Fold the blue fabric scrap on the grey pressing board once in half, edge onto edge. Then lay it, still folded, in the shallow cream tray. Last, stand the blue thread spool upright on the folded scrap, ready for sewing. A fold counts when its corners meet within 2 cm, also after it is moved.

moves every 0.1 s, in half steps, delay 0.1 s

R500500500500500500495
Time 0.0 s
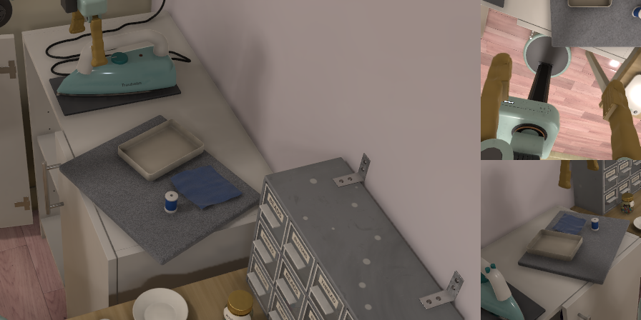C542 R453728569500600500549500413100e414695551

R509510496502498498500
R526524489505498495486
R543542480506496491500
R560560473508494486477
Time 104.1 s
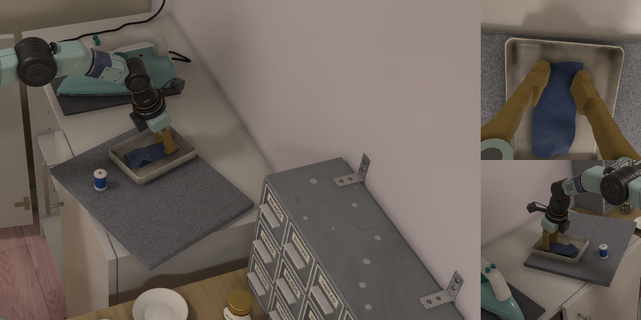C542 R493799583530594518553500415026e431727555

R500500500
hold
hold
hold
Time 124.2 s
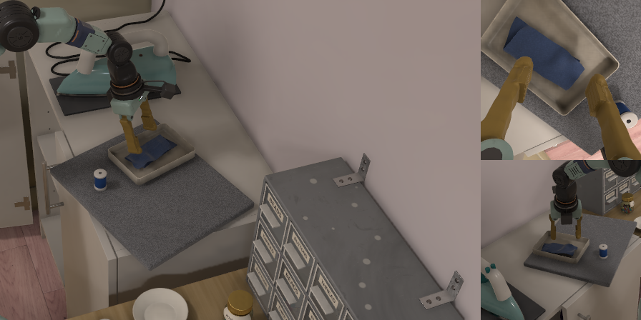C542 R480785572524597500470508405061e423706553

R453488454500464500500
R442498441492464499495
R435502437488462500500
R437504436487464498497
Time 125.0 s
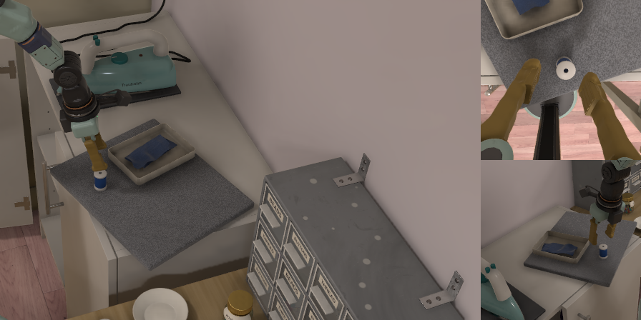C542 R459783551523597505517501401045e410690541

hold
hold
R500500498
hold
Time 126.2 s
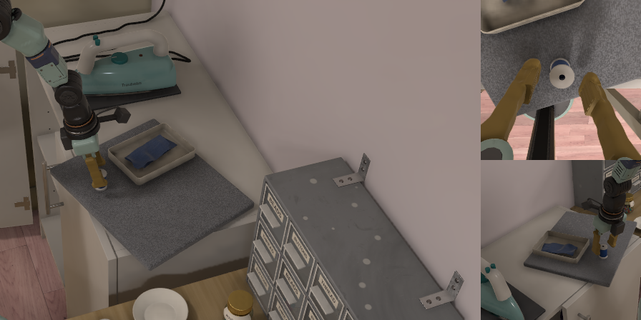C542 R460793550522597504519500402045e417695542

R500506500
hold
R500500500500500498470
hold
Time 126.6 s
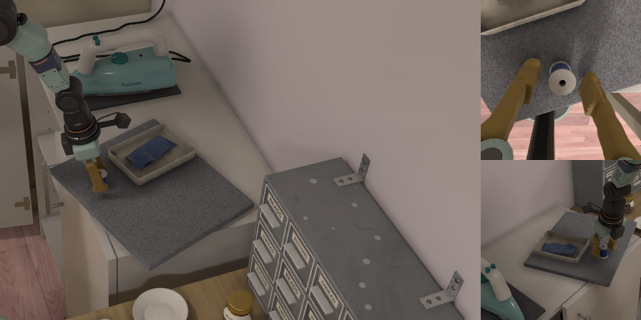C542 R460796550522597504519500402045e419696542

hold
hold
hold
hold
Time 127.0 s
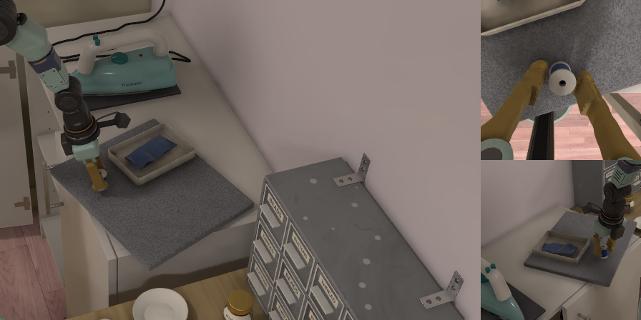C542 R460796550523597504519500402019e418696542

hold
R500500500500500500495
hold
hold
R500476500
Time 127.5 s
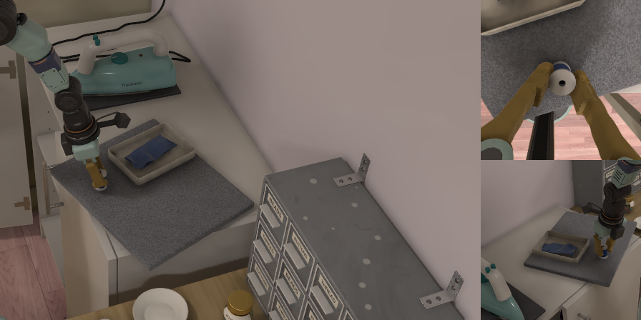C542 R460796550523597504519500402019e418696542

R503452504
R518444521500494500500
R539452544500488502500
R559472564500484502500
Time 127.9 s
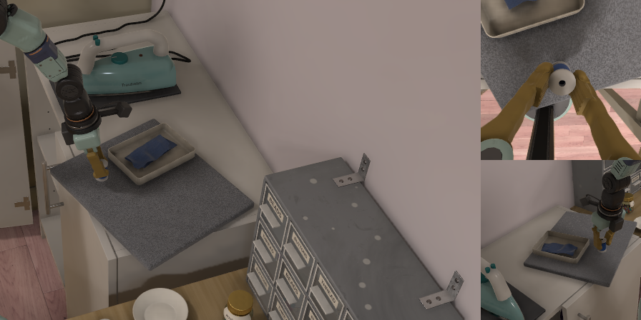C542 R462788551523597505520500402019e415693542

R569490577502482500500
R572500582502482498500
R572502580502484498500
R562508572502488498500
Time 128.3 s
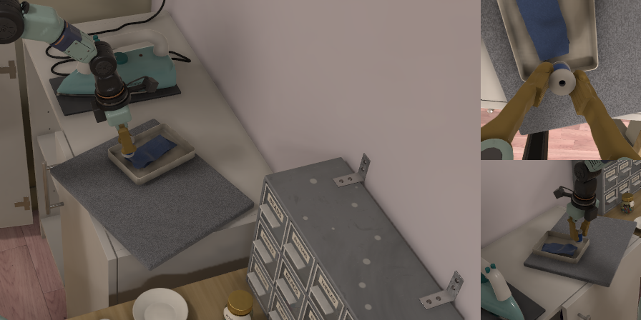C542 R475784566521597507532500405019e421701548

R554514561504490497500
R541526543502492498500
R522538522
R510536508
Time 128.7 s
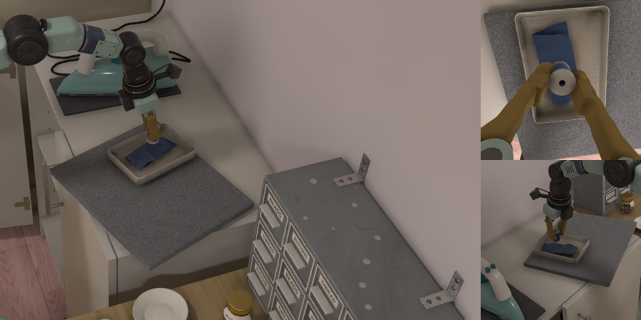C542 R486787579521597509539500408019e428717555

R502520502
R500506500502500500500
hold
hold
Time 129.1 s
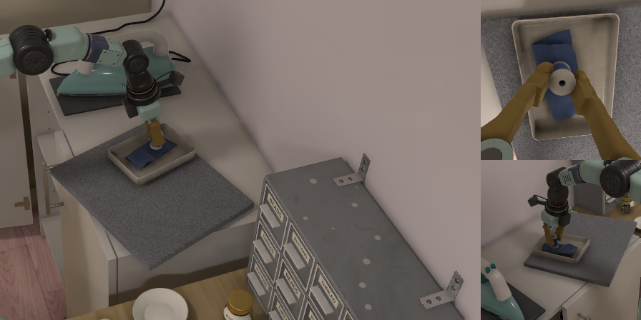C542 R487792580522597509539500408019e429721556

hold
R500504500
R500510500
R500512500
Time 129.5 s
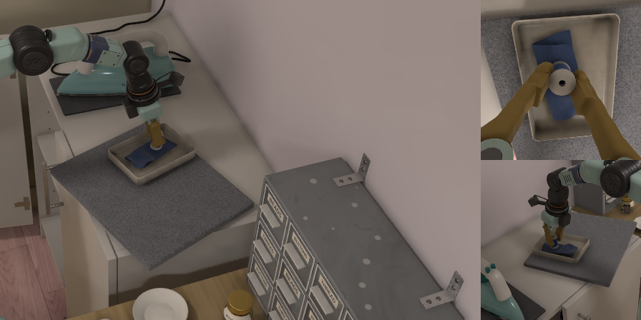C542 R487792580522597510539500408019e429721556

R500512500
R500512500
R500512500
R500500500
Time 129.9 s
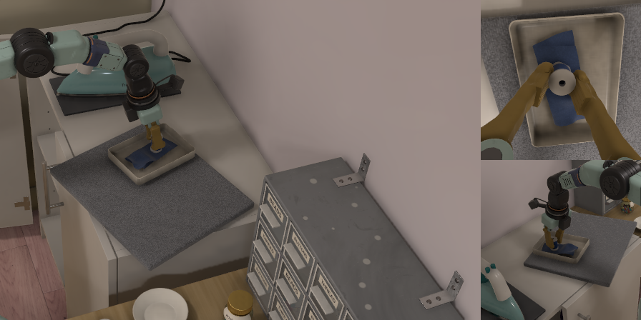C542 R487795581522597510539500408019e429723556

hold
hold
R500500498
hold
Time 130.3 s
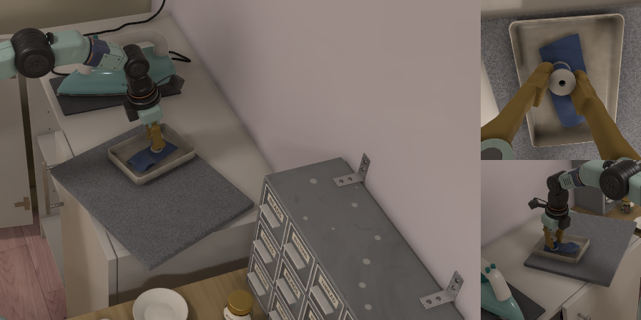C542 R487794581522597510539500408019e429723556

hold
R500500500500500500523
R500498500
hold
R500496500
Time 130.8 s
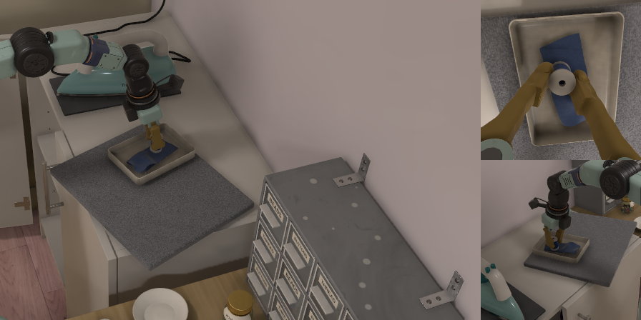C542 R487794580522597510539500408019e429723556

hold
R498494498
R495486497
R493474497500500500508
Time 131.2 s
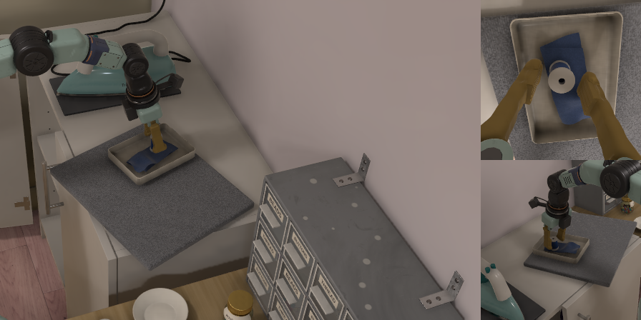C542 R487793580522597510539500408042e429722556

R491454496
R487436494500500500508
R482428493
R482430493500500500504
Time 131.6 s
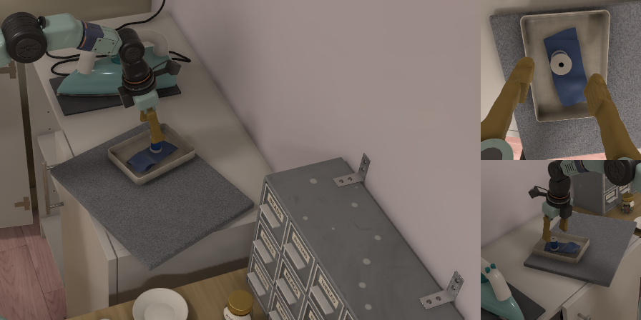C542 R485782579522597510539500408058e427714554

R487444494
R491462496
R495480497
hold
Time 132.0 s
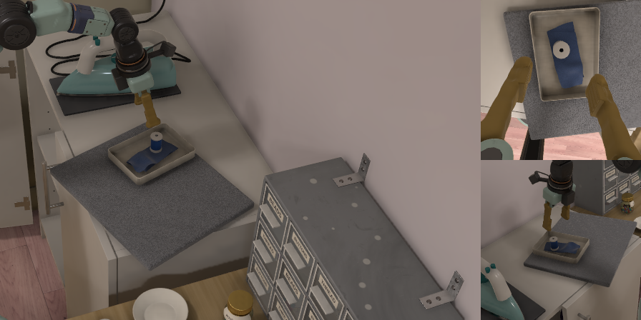C542 R482772578522597510539500408062e423706553

hold
hold
hold
hold
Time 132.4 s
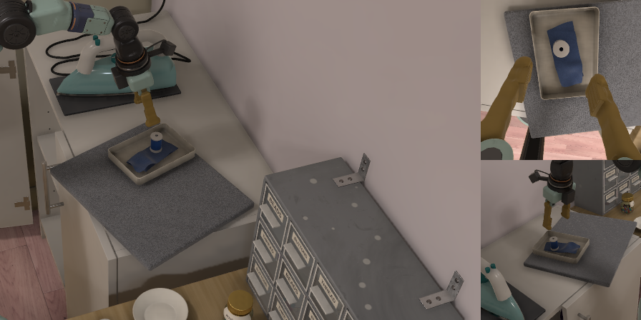C542 R482771578522597510539500408062e423705553

hold
hold
hold
hold
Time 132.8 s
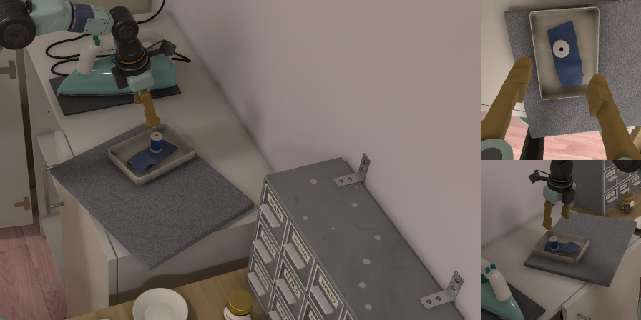C542 R482771578522597510539500408062e423706553

hold
hold
hold
hold
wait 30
done
